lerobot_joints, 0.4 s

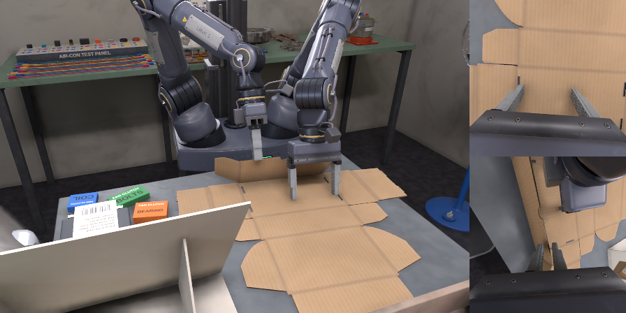R joints -19 24 13 104 -43 51 -28, 474 -63 82, 37 2 -93, 92 -13 37, 16. L joints -20 42 3 85 -34 49 38, 563 51 17, 28 -2 -96, -5 -100 0, 90. Torso joints 380. Base. Camera 1225 -289 495, -86 20 -47, 23 97 -1
{"right_j1.pos": -19.1, "right_j2.pos": 23.7, "right_j3.pos": 13.1, "right_j4.pos": 104.2, "right_j5.pos": -43.1, "right_j6.pos": 50.7, "right_j7.pos": -28.3, "right_grip.pos": 14, "left_j1.pos": -20.3, "left_j2.pos": 42.2, "left_j3.pos": 2.8, "left_j4.pos": 85.1, "left_j5.pos": -34.5, "left_j6.pos": 49.2, "left_j7.pos": 38.4, "left_grip.pos": 82, "t1.pos": 380.3, "forward.pos": 0.0, "left.pos": 0.0, "turn_left.pos": 0.0}

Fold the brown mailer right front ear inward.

{"right_j1.pos": -12.6, "right_j2.pos": 19.8, "right_j3.pos": 15.2, "right_j4.pos": 100.6, "right_j5.pos": -20.0, "right_j6.pos": 60.3, "right_j7.pos": -25.2, "right_grip.pos": 0, "left_j1.pos": -19.4, "left_j2.pos": 43.8, "left_j3.pos": 2.9, "left_j4.pos": 85.9, "left_j5.pos": -34.4, "left_j6.pos": 47.9, "left_j7.pos": 37.5, "left_grip.pos": 82, "t1.pos": 379.4, "forward.pos": 0.0, "left.pos": -0.1, "turn_left.pos": 0.0}
